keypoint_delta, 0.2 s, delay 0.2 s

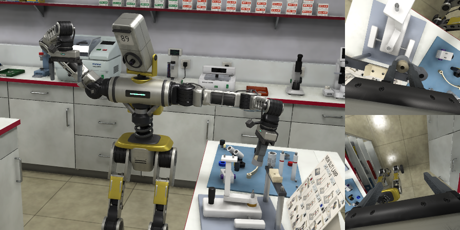R -440 363 1751, 0 100 0, -99 0 16, 110. L 369 609 1550, -18 98 1, -8 -3 100, 30. Base. Camera 846, 1 28 96, 100 -4 0

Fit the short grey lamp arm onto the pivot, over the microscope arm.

R500500500 L446532416533505470521502529 B500500500
